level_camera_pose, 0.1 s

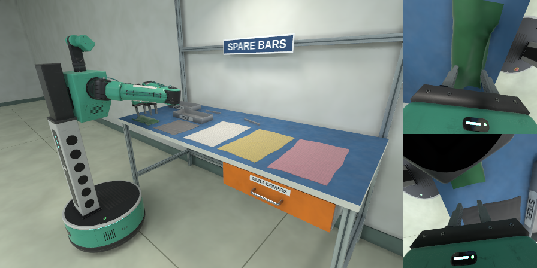R -388 437 1632, 5 100 6, 73 -7 68, 36. L -517 470 1759, 4 100 5, -70 6 -71, 55. Base. Camera 1332, -2 36 93, 100 5 0
R403609658505600506573493568036 L371617690504600505430506429055 B500500500

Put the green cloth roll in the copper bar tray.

R411607656502600502574497567040 L376618690502600502430503429062
